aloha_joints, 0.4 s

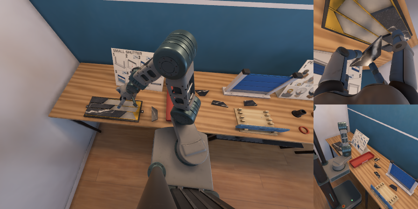R joints -20 -48 13 137 2 -4 -11, 384 437 894, 24 51 -83, 12 83 55, 34, tips 0 -27 157, 99 0 155, 0 26 157, -97 0 156. Torso joints 581. Base. Head 6 63. Camera 3 169 1532, 45 4 -89, 10 -100 0
[-0.346, -0.837, 0.227, 2.386, 0.034, -0.070, -0.199, 0.21, 0.000, -0.027, 0.157, 0.099, 0.000, 0.155, 0.000, 0.026, 0.157, -0.097, 0.000, 0.156, 0.581, 0.000, 0.000, 0.000, 0.097, 1.100]

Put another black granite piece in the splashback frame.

[-0.509, -0.649, 0.293, 2.151, -0.041, 0.322, 0.413, 0.12, 0.000, -0.020, 0.154, 0.099, 0.000, 0.155, 0.000, 0.014, 0.153, -0.097, 0.000, 0.156, 0.581, 0.000, 0.000, 0.000, 0.095, 1.099]
